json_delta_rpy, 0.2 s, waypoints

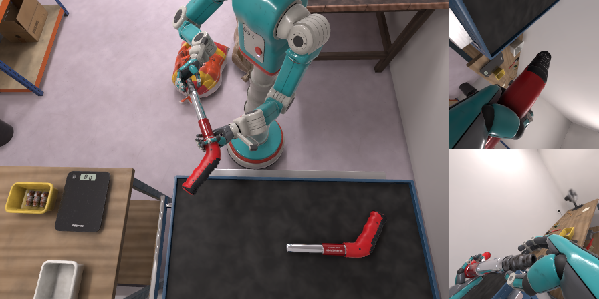R 341 10 1100, 43 90 0, 90 -42 12, 30, tips 10 11 82, 16 51 83, 4 51 83, -6 26 44, -14 25 40. L 434 172 1124, 64 -15 76, -72 24 65, 0, tips 9 -28 78, 11 -36 79, 2 -35 79, -8 -38 80, -20 -39 71. Camera 516 388 1685, -18 -28 -94, -73 68 -6

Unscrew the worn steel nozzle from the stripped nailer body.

{"right": {"position": {"x": -2.5, "y": 2.0, "z": -0.6}, "grip": 0.37, "thumb": {"thumb_x": 0.0, "thumb_y": 5.0, "thumb_z": 0.0}, "index": {"index_x": 0.0, "index_y": -5.0, "index_z": 0.0}, "middle": {"middle_x": 0.0, "middle_y": -5.0, "middle_z": 0.0}, "ring": {"ring_x": 0.0, "ring_y": 0.0, "ring_z": -0.4}, "little": {"little_x": 0.2, "little_y": 0.0, "little_z": 0.1}}, "left": {"position": {"x": 0.4, "y": -0.1, "z": 0.7}, "rotation": {"roll": -0.1, "pitch": 0.0, "yaw": 0.0}, "thumb": {"thumb_x": 2.1, "thumb_y": -20.0, "thumb_z": -11.8}, "index": {"index_x": 1.9, "index_y": 11.6, "index_z": -4.6}, "middle": {"middle_x": 0.0, "middle_y": 0.1, "middle_z": 0.0}, "little": {"little_x": 0.6, "little_y": 1.5, "little_z": -0.2}}}
